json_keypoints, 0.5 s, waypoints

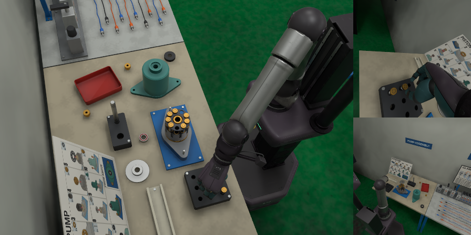R 435 301 945, 0 0 -100, 71 70 0, 14, tips 15 27 124, 15 68 125, 6 43 74, -10 40 66, -22 39 59. Base. Camera 686 576 2022, -17 -46 -87, -96 28 4
{"arm": {"points": [434.5, 300.4, 1064.8, 422.7, 288.6, 944.8, 446.6, 312.4, 944.9], "thumb": [15.0, 26.7, 124.4], "index": [14.8, 67.5, 125.1], "middle": [6.2, 43.5, 73.9], "ring": [-9.8, 40.2, 66.2], "little": [-21.5, 39.2, 59.2]}, "base": [0.0, 0.0, 0.000]}

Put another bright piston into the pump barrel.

{"arm": {"points": [432.3, 302.0, 1046.3, 420.5, 289.9, 926.3, 444.2, 313.7, 926.3], "thumb": [15.2, 26.8, 124.4], "index": [14.7, 67.1, 125.0], "middle": [6.1, 43.9, 74.1], "ring": [-9.8, 40.4, 66.2], "little": [-21.3, 39.3, 59.1]}, "base": [0.0, 0.1, 0.000]}
